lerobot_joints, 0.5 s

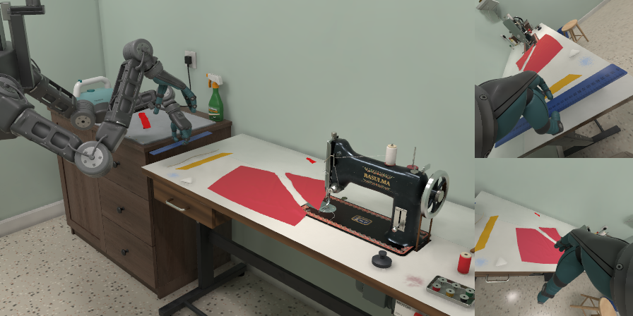R joints 52 25 -19 112 31 -115 28, 559 -220 328, 0 0 -100, 100 0 0, 96, tips 15 -12 123, 21 106 124, 4 106 125, -13 107 122. L joints 40 13 -15 71 48 -83 -49, 642 165 60, 0 1 -100, -47 88 1, 17, tips 17 -24 107, 17 -68 108, 6 -44 64, -10 -42 57. Torso joints 292. Base. Camera 300 -1802 801, 27 89 -38, 96 -29 0
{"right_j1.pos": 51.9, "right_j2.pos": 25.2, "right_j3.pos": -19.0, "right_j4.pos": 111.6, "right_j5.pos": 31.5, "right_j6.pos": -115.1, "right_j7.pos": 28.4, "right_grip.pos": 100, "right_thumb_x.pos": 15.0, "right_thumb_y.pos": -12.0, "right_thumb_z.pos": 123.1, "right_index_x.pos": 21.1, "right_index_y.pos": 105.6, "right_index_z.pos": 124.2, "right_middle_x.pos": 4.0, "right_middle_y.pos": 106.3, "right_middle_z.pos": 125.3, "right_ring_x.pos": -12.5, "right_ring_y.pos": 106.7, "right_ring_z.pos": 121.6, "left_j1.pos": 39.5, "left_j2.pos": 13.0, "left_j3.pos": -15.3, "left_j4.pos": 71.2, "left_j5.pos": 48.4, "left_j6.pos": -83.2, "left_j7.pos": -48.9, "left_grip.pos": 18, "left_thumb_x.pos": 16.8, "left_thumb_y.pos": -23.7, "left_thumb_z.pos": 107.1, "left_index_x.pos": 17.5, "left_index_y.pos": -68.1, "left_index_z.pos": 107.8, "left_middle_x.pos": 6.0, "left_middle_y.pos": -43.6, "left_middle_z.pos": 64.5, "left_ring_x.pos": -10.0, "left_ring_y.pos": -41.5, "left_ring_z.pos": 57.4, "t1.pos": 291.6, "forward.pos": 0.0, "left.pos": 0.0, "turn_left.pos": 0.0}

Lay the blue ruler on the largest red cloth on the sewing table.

{"right_j1.pos": 51.9, "right_j2.pos": 25.2, "right_j3.pos": -19.0, "right_j4.pos": 111.6, "right_j5.pos": 31.5, "right_j6.pos": -115.1, "right_j7.pos": 28.3, "right_grip.pos": 100, "right_thumb_x.pos": 14.9, "right_thumb_y.pos": -12.0, "right_thumb_z.pos": 123.1, "right_index_x.pos": 21.1, "right_index_y.pos": 105.6, "right_index_z.pos": 124.3, "right_middle_x.pos": 3.9, "right_middle_y.pos": 106.3, "right_middle_z.pos": 125.3, "right_ring_x.pos": -12.6, "right_ring_y.pos": 106.7, "right_ring_z.pos": 121.6, "left_j1.pos": 40.3, "left_j2.pos": 13.2, "left_j3.pos": -15.2, "left_j4.pos": 72.1, "left_j5.pos": 48.6, "left_j6.pos": -84.5, "left_j7.pos": -48.0, "left_grip.pos": 3, "left_thumb_x.pos": 16.7, "left_thumb_y.pos": -27.1, "left_thumb_z.pos": 105.6, "left_index_x.pos": 18.2, "left_index_y.pos": -63.2, "left_index_z.pos": 106.1, "left_middle_x.pos": 6.0, "left_middle_y.pos": -43.7, "left_middle_z.pos": 64.4, "left_ring_x.pos": -9.9, "left_ring_y.pos": -41.5, "left_ring_z.pos": 57.3, "t1.pos": 291.6, "forward.pos": 0.0, "left.pos": 0.1, "turn_left.pos": 0.0}
